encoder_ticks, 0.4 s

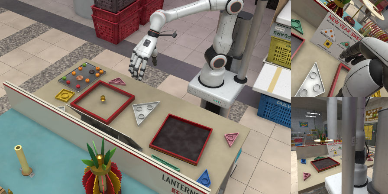R joints 46 -11 116 16 61 -78, 453 -249 293, 0 0 -100, 100 0 0, 136, tips 21 -16 175, 30 148 177, 6 149 178, -18 150 173, -40 147 146. Torso joints 477. Base. Camera 1663 526 1348, -63 -41 -66, -56 83 2
2574,1918,3372,2236,2746,1161,136,21,-16,175,30,148,177,6,149,178,-18,150,173,-40,147,146,477,0,0,2048

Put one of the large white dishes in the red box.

2575,1919,3371,2237,2748,1159,136,21,-15,175,30,148,177,6,149,178,-18,150,173,-40,147,146,477,1,17,2051
